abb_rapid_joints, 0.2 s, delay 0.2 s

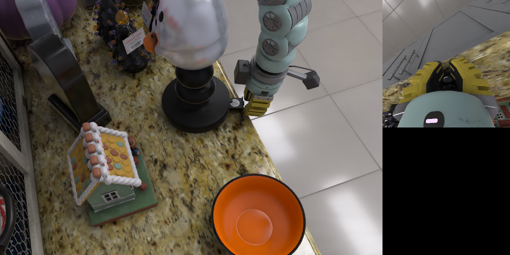R joints -34 -6 -18 12 -65 -17 141, 205 138 15, 7 -15 -99, 92 40 0, 13. Torso joints 975. Camera 655 244 637, -46 -27 -84, -44 90 -4
MoveAbsJ [-33.9,-6.1,-18.4,12.4,-65.4,-16.6,141.1], vmax, fine, tool0;
g_MoveTo 12.8;
Set_torso [975.2];

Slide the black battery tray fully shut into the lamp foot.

MoveAbsJ [-33.3,-7.5,-17.4,14.3,-60.8,-16.4,133.6], vmax, fine, tool0;
g_MoveTo 10.2;
